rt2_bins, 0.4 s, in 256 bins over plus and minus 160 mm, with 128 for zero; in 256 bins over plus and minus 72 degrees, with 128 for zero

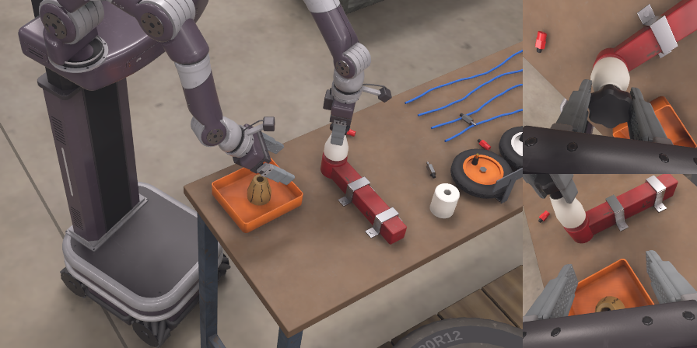R 509 -34 141, 49 57 -66, 75 -66 -1, 86. L 560 137 135, -1 0 -100, 37 -93 -1, 45. Base. Camera 1111 -1077 1461, -35 56 -75, 82 57 5

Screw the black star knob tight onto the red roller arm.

0 128 128 128 128 128 128 23 128 128 128 128 128 127 160 128 128 128
